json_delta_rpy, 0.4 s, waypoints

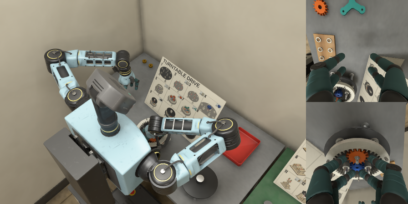R 295 53 93, 20 34 -92, -87 49 0, 43, tips 19 -29 130, 19 31 131, -19 11 127, -19 -11 127. L 380 312 143, 0 -4 -100, 100 8 0, 57, tips 19 38 131, 19 -35 131, -19 -35 131, -19 35 131. Base. Camera -205 -506 1310, 42 45 -79, 70 -71 -4

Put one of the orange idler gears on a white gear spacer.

{"right": {"position": {"x": 3.1, "y": -8.0, "z": 24.0}, "rotation": {"roll": -1.0, "pitch": 0.4, "yaw": -0.8}, "grip": 0.43, "thumb": {"thumb_x": 0.0, "thumb_y": -2.8, "thumb_z": 0.0}, "index": {"index_x": 0.0, "index_y": 1.4, "index_z": 0.0}, "middle": {"middle_x": 0.0, "middle_y": 14.7, "middle_z": 2.4}, "ring": {"ring_x": 0.0, "ring_y": -14.7, "ring_z": 2.4}}, "left": {"position": {"x": -66.9, "y": 62.6, "z": -38.4}, "rotation": {"roll": -9.6, "pitch": -0.8, "yaw": 21.9}, "grip": 0.50, "thumb": {"thumb_x": 0.0, "thumb_y": -1.9, "thumb_z": -0.1}, "index": {"index_x": 0.0, "index_y": -1.2, "index_z": 0.1}, "middle": {"middle_x": 0.0, "middle_y": -1.2, "middle_z": 0.1}, "ring": {"ring_x": 0.0, "ring_y": 0.3, "ring_z": 0.0}}, "base": {"forward": 0.1, "left": 0.0, "turn_left": 0.0}}
